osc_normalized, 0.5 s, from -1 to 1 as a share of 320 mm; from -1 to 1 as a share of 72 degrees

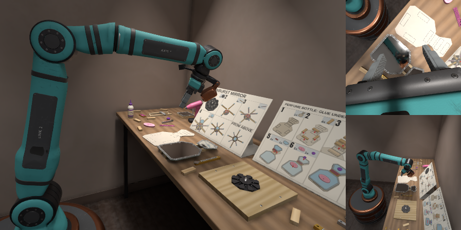R 640 -131 230, -22 39 -89, 71 70 12, 80. Base. Camera 68 -783 408, 60 76 -27, 79 -61 6

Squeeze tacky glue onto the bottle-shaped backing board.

[0.029, 0.428, -0.119, 0.088, 0.076, -0.098, -0.38, 0.000, 0.000, 0.000]
